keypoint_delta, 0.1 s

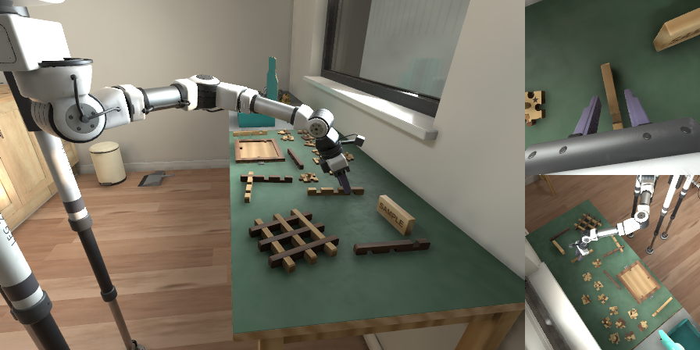R 263 401 735, 45 89 2, 4 0 -100, 39. Base. Camera 1254, 0 45 89, 100 -1 0

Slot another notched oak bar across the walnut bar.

R500511500 B500500500
